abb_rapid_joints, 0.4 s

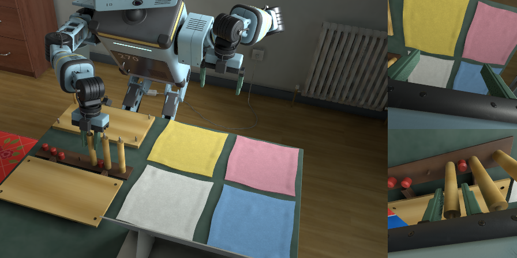R joints 134 -6 -95 49 90 -84 55, 653 49 105, 20 -1 -98, -1 100 -1, 33. L joints 22 121 34 98 123 -102 24, 438 428 305, 0 0 -100, 0 100 0, 110. Torso joints 262. Base. Camera 1453 595 981, -74 -18 -65, -29 96 7
T_ROB_R: MoveAbsJ [133.7,-6.2,-95.0,49.5,90.1,-84.5,55.1], vmax, fine, tool0;
T_ROB_R: g_MoveTo 32.8;
T_ROB_L: MoveAbsJ [22.2,121.2,34.3,97.7,123.1,-101.8,24.4], vmax, fine, tool0;
T_ROB_L: g_MoveTo 110.0;
Set_torso [262.1];
Set_base [0.0,0.0,0.0];

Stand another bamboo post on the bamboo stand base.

T_ROB_R: MoveAbsJ [133.9,-6.3,-94.9,49.3,90.1,-84.6,54.9], vmax, fine, tool0;
T_ROB_R: g_MoveTo 0.0;
Set_base [0.2,0.2,0.0];
